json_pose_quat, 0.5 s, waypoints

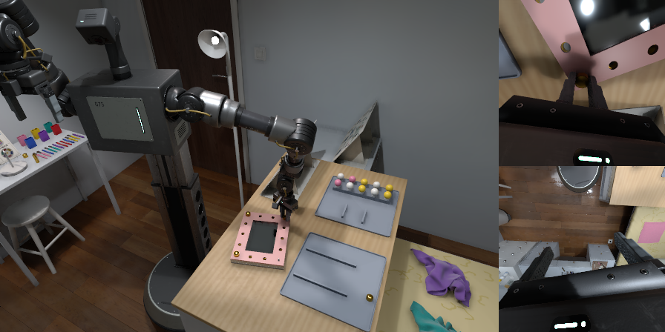R 384 -51 742, 0 0 -100, 0 100 0, 110. L -32 563 45, 0 0 -100, -60 -80 0, 22. Base. Camera 1014 683 1100, -78 -20 -59, -21 98 -6
{"right": {"position": [0.384, -0.051, 0.742], "rotation": [0.000, 0.000, -1.000, 0.000], "gripper": 0.110}, "left": {"position": [-0.032, 0.563, 0.045], "rotation": [0.001, 0.949, -0.316, 0.001], "gripper": 0.022}, "base": [0.000, 0.000, 0.000]}

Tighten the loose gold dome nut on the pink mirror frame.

{"left": {"position": [-0.032, 0.563, 0.044], "rotation": [0.002, 0.852, -0.524, 0.001], "gripper": 0.033}}
